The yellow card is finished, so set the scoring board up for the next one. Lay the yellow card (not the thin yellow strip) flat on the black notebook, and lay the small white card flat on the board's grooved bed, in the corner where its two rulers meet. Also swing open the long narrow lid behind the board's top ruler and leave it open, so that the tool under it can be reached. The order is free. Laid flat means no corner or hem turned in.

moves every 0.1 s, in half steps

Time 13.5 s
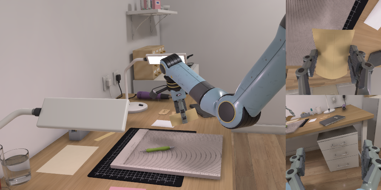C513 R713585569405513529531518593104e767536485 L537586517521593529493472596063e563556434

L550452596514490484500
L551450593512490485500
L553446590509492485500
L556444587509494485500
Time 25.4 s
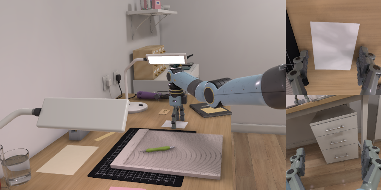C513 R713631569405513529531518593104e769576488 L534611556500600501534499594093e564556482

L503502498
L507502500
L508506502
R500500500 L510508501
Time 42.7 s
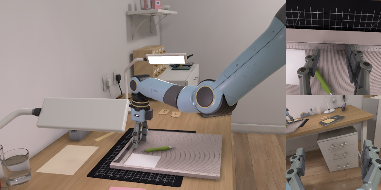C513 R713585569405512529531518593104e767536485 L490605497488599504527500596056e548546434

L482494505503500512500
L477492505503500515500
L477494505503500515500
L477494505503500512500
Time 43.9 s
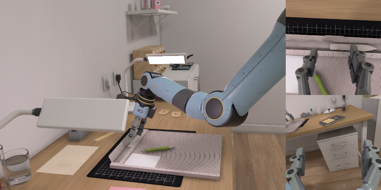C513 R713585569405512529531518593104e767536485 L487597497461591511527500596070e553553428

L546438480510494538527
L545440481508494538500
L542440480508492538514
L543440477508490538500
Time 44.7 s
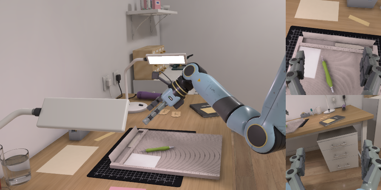C513 R713585569405512529531518593104e767536485 L500578491427567514519500598103e578567417

L500500500500500500500
L502498499
hold
hold
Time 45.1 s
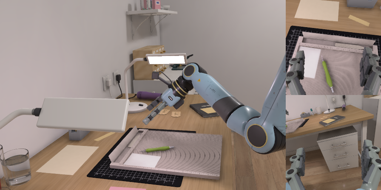C513 R713585569405512529531518593104e767536485 L500578491427567514519500598103e578567417

hold
hold
hold
hold
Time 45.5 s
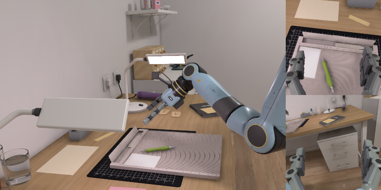C513 R713585569405512529531518593104e767536485 L500578491427567514519500598103e578567417

hold
hold
hold
hold
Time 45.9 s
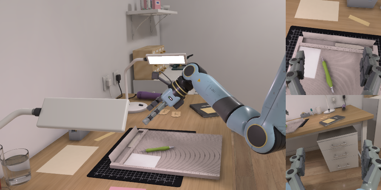C513 R713585569405512529531518593104e767536485 L500578491427567514519500598103e578567417

done
